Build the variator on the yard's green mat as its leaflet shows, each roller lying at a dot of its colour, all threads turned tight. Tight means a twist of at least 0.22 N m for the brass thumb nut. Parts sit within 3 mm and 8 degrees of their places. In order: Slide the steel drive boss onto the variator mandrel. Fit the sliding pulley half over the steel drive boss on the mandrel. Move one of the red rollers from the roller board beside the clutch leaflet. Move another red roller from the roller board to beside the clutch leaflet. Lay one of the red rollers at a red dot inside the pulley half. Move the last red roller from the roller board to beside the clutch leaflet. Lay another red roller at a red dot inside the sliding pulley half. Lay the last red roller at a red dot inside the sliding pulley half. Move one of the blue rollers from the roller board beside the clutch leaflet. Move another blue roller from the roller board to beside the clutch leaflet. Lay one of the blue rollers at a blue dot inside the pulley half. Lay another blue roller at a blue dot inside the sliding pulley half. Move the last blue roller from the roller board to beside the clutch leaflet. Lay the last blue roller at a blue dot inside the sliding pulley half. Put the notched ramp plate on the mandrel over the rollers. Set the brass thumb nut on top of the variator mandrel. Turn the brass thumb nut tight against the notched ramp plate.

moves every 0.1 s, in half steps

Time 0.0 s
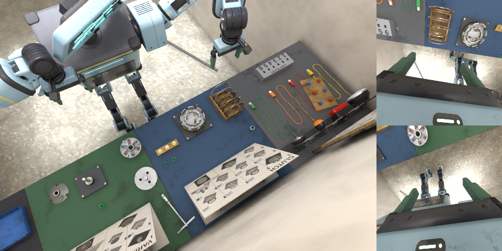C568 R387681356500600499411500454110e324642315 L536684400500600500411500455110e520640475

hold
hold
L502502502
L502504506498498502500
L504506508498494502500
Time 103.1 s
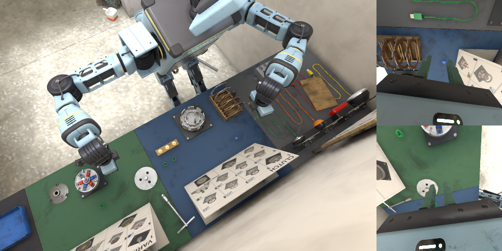C568 R422723299499600499452500588020e377678362 L576722357500600499533499406039e612673421

R602500528 L566494576502524500504
R602500528 L568496578502526500500
R602500528 L568496578502524500504
R602502528500500500503 L566496576502524500500e544494586
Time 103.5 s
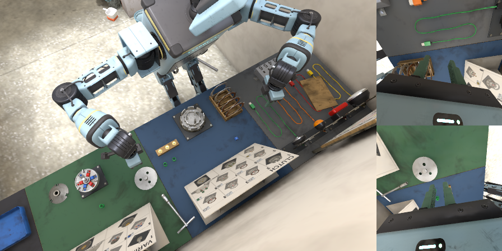C568 R445723305500600500453500588020e383679353 L590721374499600499514499401047e625674439

R604500526 L566496576502524500504e538494588
R604500526 L568494576502524498500
R602500528500502500500 L568496576502524500504
R602500528e566504446 L568496578502524500500
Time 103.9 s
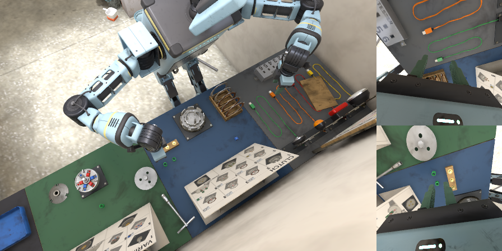C568 R464723311499600500453500588023e395681341 L603720389500600499498499400055e632674460

R602500528e568500450 L566496578500524500503
R602498528500500498503 L562494572500524500500
R602500530 L558494566502522500500
R602502528 L544498550502516500500
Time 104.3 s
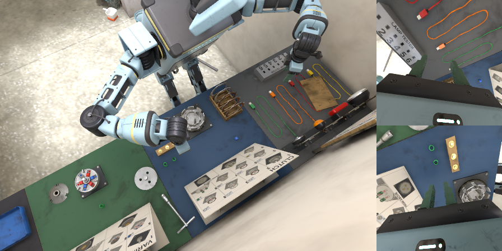C568 R490723318500600500454500589023e413681330 L618719407499600499478499402058e635676480

R602502528500502500504 L530498532502510498500
R602500528 L518498518502506498500
R602500528e598496478 L510498512
R602500528e598494484
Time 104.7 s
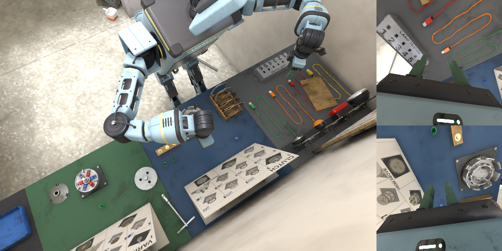C568 R513723324500600500454500589027e435682323 L622718411500600500474500403058e634676485

R600500528e598498490
R600502530e602500498
R602500528498502498503e598496504
R600512528
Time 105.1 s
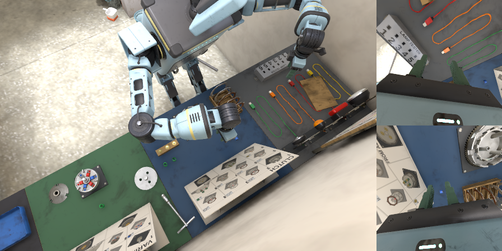C568 R535724331500600500455500589030e457681323 L622719411500600500474500403058e634676485

R596528528500500500500
R586546524
R572568520
R558576516
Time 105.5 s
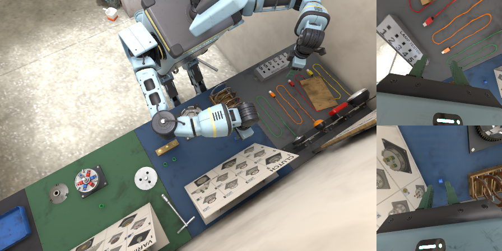C568 R551733335499600500455500589030e476686327 L622719411500600500474500403058e634676485

R546574514 L500500500
R530558508
R518538504
R510518502
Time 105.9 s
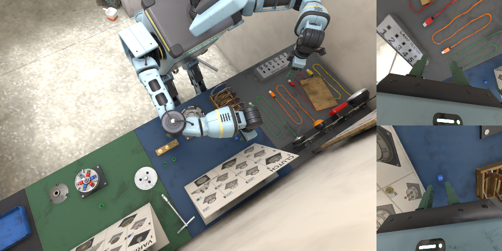C568 R559746338500600500455500589030e483692331 L622719411500600500474500403058e634676485

R502506500
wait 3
R500500500
hold
hold
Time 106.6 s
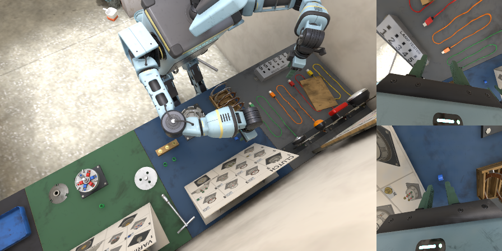C568 R559746338500600500455500589030e483692331 L622719411500600500474500403058e634676485

R496516502
R490534502500502500500
R490542500
R492540500
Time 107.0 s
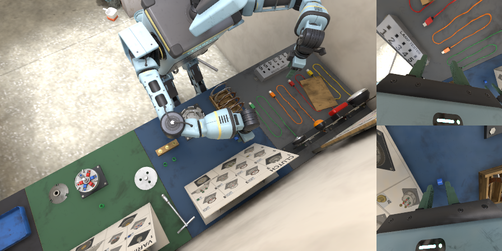C568 R558751338500600500456500590030e482695331 L622719411500600500474500403058e634676485

R496532502
R498524502
R500514500
hold
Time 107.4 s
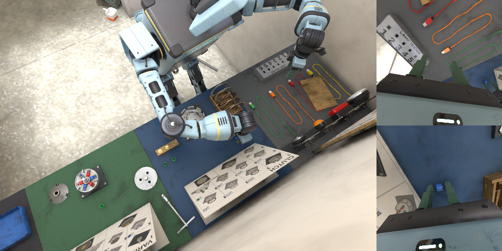C568 R557758338500600500456500590030e481698331 L622719411500600500474500403058e634676485

hold
R500500500500500500470
hold
hold
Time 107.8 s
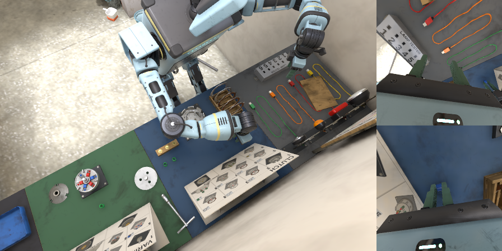C568 R557758338500600500456500590014e481698331 L622719411500600500474500403058e634676485

hold
hold
hold
R500474500
R502446500
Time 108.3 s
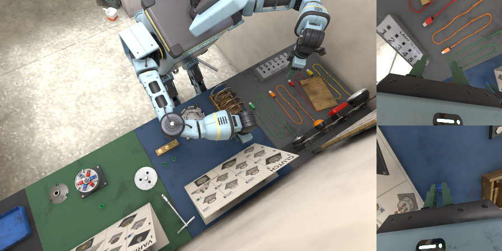C568 R557756338500600500456500590014e481697331 L622719411500600500474500403058e634676485

R500420500
R496406500
R486398496
R470400492
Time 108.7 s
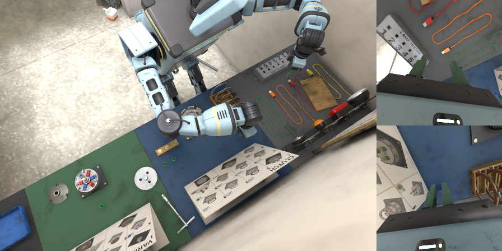C568 R555733337500600500456501590014e480687329 L622719411500600500474500403058e634676485

R448412486500504500500
R430430480500506500500
R414456476502510502500
R402482474502516502500
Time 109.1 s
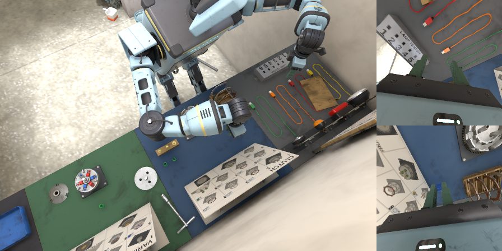C568 R541720334500600499460501592014e466681324 L622719411500600500474500403058e634676485

R396496472500518500500
R396500472500518500500e394498492
R396500472502518502500e396496500 Le498492502
R396500472502520502500
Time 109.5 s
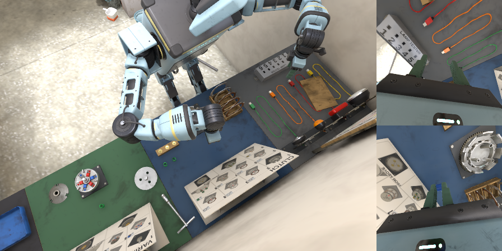C568 R515720327500600500475500597014e443681322 L622718411500600500474500403058e634676486

R396502472500520502500
R396502472500518502500
R396500472500518500500
R394500472500518500500
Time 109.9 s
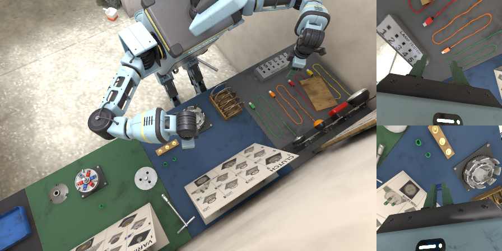C568 R492720320500600499489501599014e420681327 L622719411500600500474500403058e634675486

R394500472500518500500
R396500472502518502500
R398500472502518502500
R396500472500518500500
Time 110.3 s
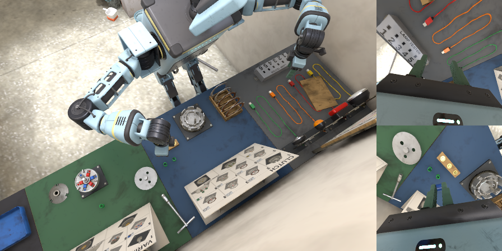C568 R469720314500600500503500600014e400681337 L622719411500600500474500403058e634675486

R394500474498518500500
R396498474500518500500
R396500472500518502500
R394500472500518502500
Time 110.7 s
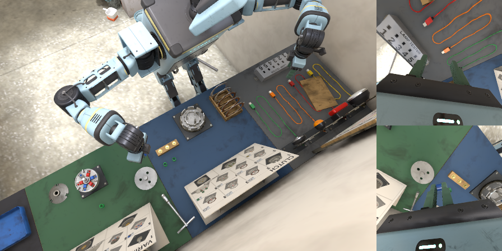C568 R449720309500600500516500599014e386679350 L622719411500600500474500403058e634675486

R394500472500520500500
R396500474500520500500
R396500474500518502500e470500540
R396500472500518502500
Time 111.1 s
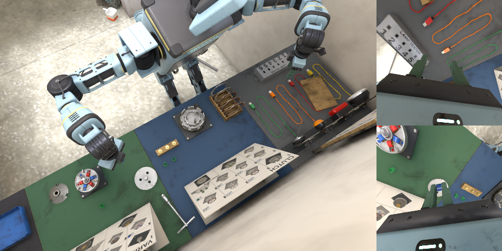C568 R423720302500600500532500595014e378677361 L622719411500600500474500403058e634675486

R398500472500518500500
R396500474498518500500
R396502474498518502500
R396506474500518502500
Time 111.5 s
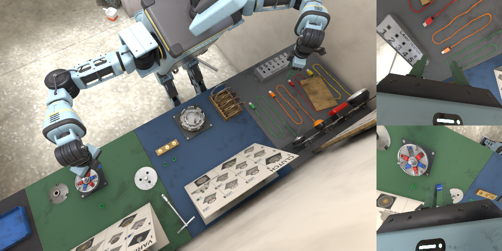C568 R403720297500600500543500590014e374676367 L622719411500600500474500403058e634675486

R400518474500516502500e496504508
R404532476500512500500e500506500
R416546478500506500500e502504496
R428556482498502502500e502506496
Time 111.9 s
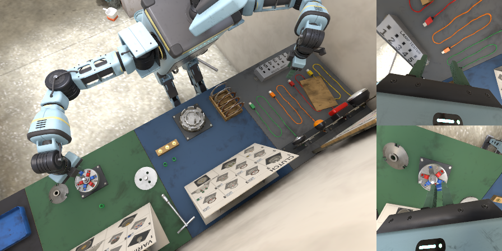C568 R380728290501600501551499586014e374677367 L622718411500600500474500403058e634675486

R450548486
R470534490
R486516494
hold
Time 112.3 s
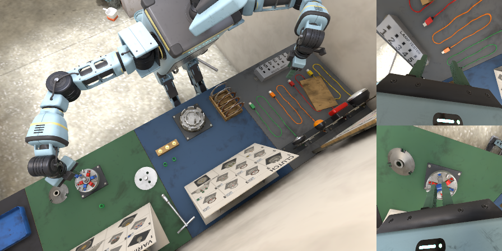C568 R374735289500600500551500586014e375678365 L622719411500600500474500403058e634675486

hold
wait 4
R502520502500506500500
R502538502500508500500
R502538502500508500500
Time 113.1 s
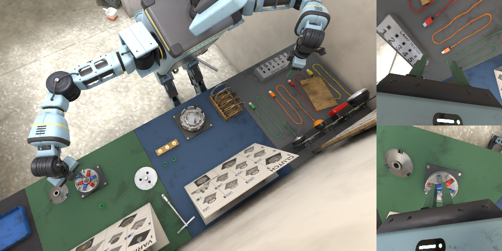C568 R374738289500600500554500584014e375678365 L622719411500600500474500403058e634675486

R502532500500506500500
R500526500500504500500
R498522500
R500520500500496500500
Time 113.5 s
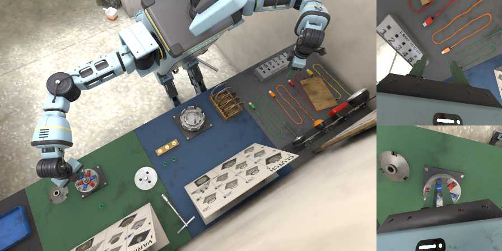C568 R374745289500600500557500582014e375678365 L622719411500600500474500403058e634675486

R500516498500492500500
R498512498500488500500
R498506496500486500510
R500502498500492500503
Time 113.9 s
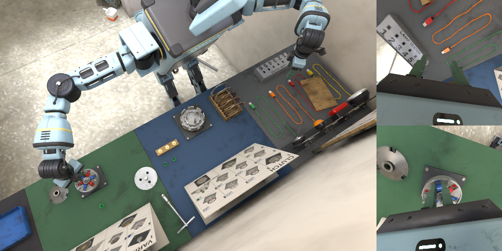C568 R374748289500600500550500587017e376678364 L622719411500600500474500403058e634675486

R500500500
hold
hold
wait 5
R498476498
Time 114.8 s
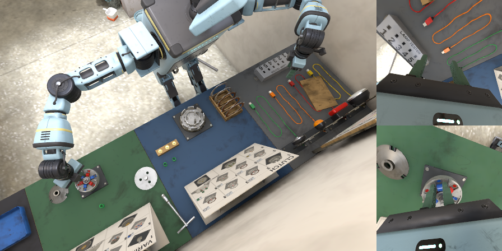C568 R374747289500600500549500587017e376678364 L622719411500600500474500403058e634675486

R500450498
R510430504
R526418512500498500500
R546420520500492500500e490498518
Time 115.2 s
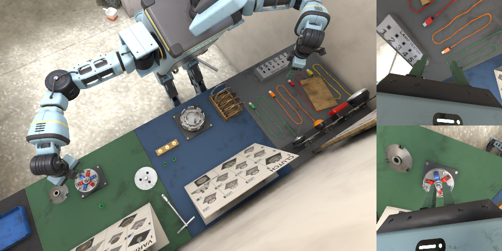C568 R377731290500600500548500588017e374677366 L622719411500600500474500403058e634675486

R566432528500484498507e490502520
R582458536502464498500e490502522
R590478542502446500506
R594492542502436500500
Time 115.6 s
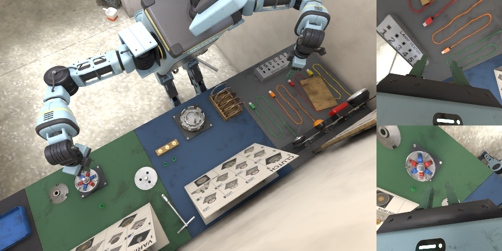C568 R393722297500600499525501597029e372677371 L622719411500600500474500403058e634675486

R596496544502432498506
R598496546502432498500
R600496546500432498506e506506488
R600496544502432498500
